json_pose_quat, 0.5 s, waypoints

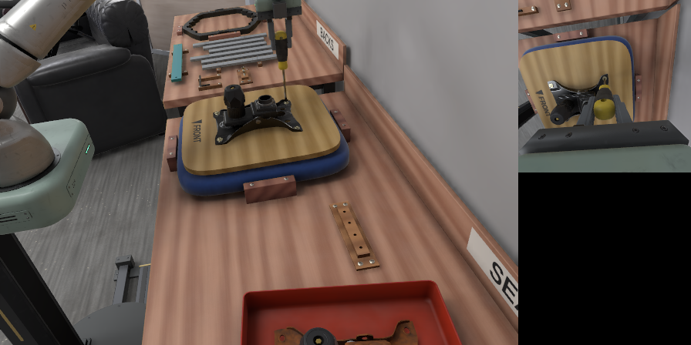R 649 307 255, 0 0 -100, 100 -4 0, 31. Base. Camera 492 -770 624, 4 81 -58, 99 -13 -11
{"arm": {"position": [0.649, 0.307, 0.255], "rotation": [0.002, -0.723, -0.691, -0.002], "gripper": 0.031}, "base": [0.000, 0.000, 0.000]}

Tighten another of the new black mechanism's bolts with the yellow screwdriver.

{"arm": {"position": [0.648, 0.309, 0.257], "rotation": [0.002, -0.963, -0.271, -0.002], "gripper": 0.021}}
